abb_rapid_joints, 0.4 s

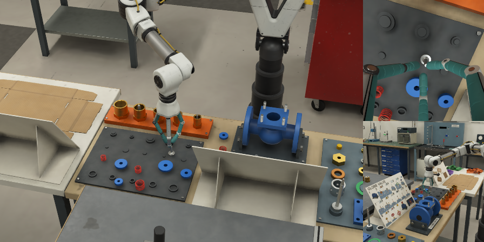R joints 86 58 -103 108 81 -74 -23, 550 -310 64, 0 0 -100, 26 96 0, 14, tips 0 -14 199, 11 6 199, -12 7 199. Torso joints 388. Base. Camera 2001 115 1445, -74 -19 -65, -24 97 -2
MoveAbsJ [85.6,57.7,-103.0,107.7,81.0,-74.1,-23.0], vmax, fine, tool0;
g_MoveTo 14.4;
Set_thumb [0.0,-14.1,199.4];
Set_index [11.3,6.2,199.0];
Set_middle [-12.0,6.7,198.9];
Set_torso [387.9];
Set_base [0.0,0.0,0.0];

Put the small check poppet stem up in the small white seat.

MoveAbsJ [85.3,57.6,-103.1,107.5,80.7,-73.7,-22.9], vmax, fine, tool0;
g_MoveTo 18.5;
Set_thumb [0.0,-15.8,199.8];
Set_index [13.8,7.6,199.6];
Set_middle [-14.1,7.9,199.6];
Set_base [0.0,0.2,0.0];
